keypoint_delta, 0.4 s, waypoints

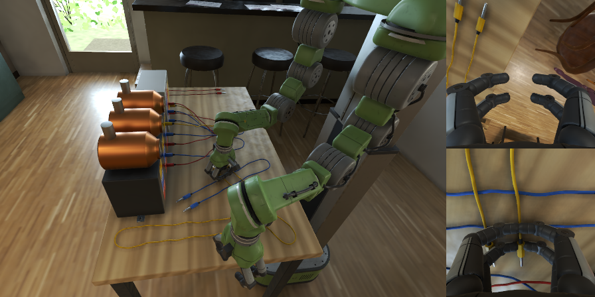R 30 673 602, -3 100 2, -79 -1 -61, 0, tips 18 -7 127, 18 3 127, -18 11 131, -18 -11 131. L 70 573 230, 0 100 0, 60 0 -80, 34, tips 18 25 131, 18 -25 131, -18 -25 130, -18 25 131. Base. Camera 672, 4 66 75, 100 -6 0

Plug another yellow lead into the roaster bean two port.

R499496500503500501503500501t500516490i500476481m500466471r500535471 L500500501496500502502500495t500500500i500499500m500499500r500500500 B500500500
